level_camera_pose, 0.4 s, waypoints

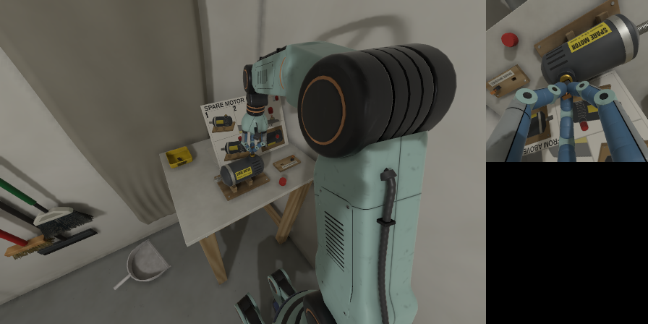R 38 393 503, -2 100 1, -88 -2 47, 2, tips 0 -9 146, 7 4 147, -9 5 147. Base. Head -32 43. Camera 559, 0 68 73, 100 0 0
R509598376498600501412498547002t500500500i500500500m500500500 B500500500 E500500

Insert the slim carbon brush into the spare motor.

R509600376498600501412498547000t500503499i496498498m504498498
